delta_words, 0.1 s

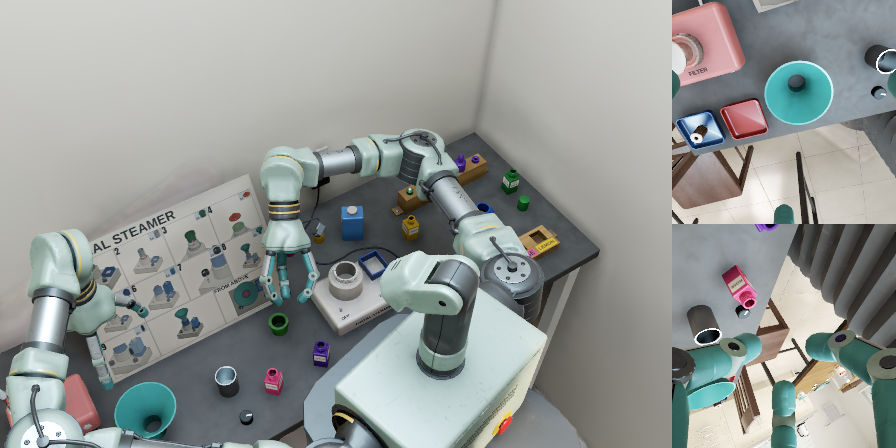R -113 1167 788, 2 75 -66, 28 -64 -72, 36, tips 0 -26 146, 22 13 147, -22 13 147. L -420 1094 649, 0 100 0, 70 0 72, 142, tips 0 82 147, 71 -41 147, -71 -41 147. Base. Camera 1378, -1 77 64, 100 2 0

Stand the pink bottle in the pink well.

R left 18 down 33 near 40 tipaway 17 ccw 7 tipleft 3 open 1t500500500i500500500m500500500 L left 1 near 1 tipaway 0 B500500500
